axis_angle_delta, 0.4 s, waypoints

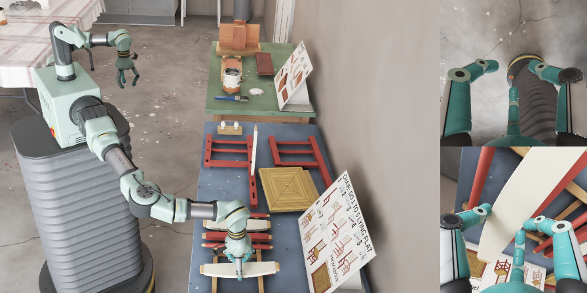R 318 -737 90, 8 -6 -99, 55 84 -1, 43, tips 0 -44 147, 10 19 140, -10 19 140. L 402 439 254, 0 0 -100, 86 -50 0, 53, tips 0 34 147, 30 -17 146, -30 -17 146. Base. Camera -292 -1542 1244, 45 70 -56, 85 -53 2

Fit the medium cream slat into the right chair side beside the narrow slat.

right position: 4.7 4.9 5.4; rotation: -0.53 -0.85 0.01 29.0; gripper: 2.8; thumb: 0.0 3.8 -1.4; index: -1.3 -2.1 -1.2; middle: 1.3 -2.1 -1.2
left position: 0.0 0.0 0.0; rotation: -0.98 0.15 0.14 0.1; gripper: 5.3; thumb: 0.0 0.0 0.0; index: 0.0 0.0 0.0; middle: 0.0 0.0 0.0
base: 0.0 0.0 0.0
